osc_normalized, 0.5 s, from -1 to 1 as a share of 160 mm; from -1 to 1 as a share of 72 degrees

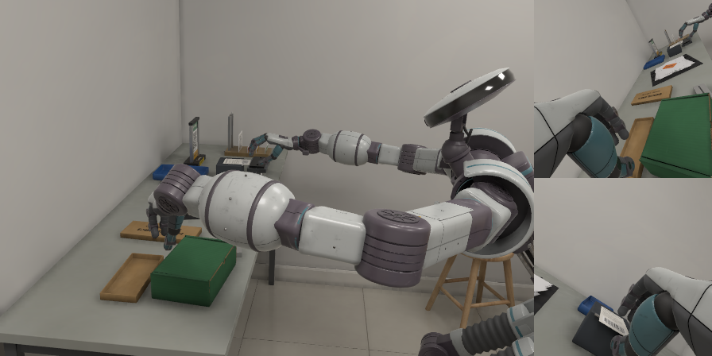R 963 -629 100, 68 18 -71, 69 17 70, 35, tips 21 31 153, 30 86 154, 6 87 155. L 828 452 204, 20 -19 -96, -71 65 -28, 30, tips 21 -33 153, 30 -83 155, 6 -83 154. Base. Camera 229 1531 764, 29 -90 -32, -95 -31 3

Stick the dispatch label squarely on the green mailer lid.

[0.186, 0.057, -0.083, 0.000, 0.000, -0.007, 0.54, 0.001, 0.008, 0.001, 0.000, -0.017, -0.001, 0.000, -0.024, 0.000, 0.000, 0.000, 0.000, 0.000, 0.000, 0.000, 0.49, 0.000, 0.000, 0.000, 0.000, 0.000, 0.000, 0.000, 0.000, 0.000, 0.000, 0.000, 0.000]
